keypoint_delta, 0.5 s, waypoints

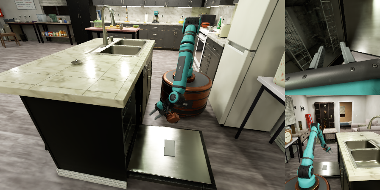R 92 662 789, -63 77 11, 76 64 -13, 42. Camera 1131, 1 52 85, 100 -2 0

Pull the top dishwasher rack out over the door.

R402440528472452505459477507
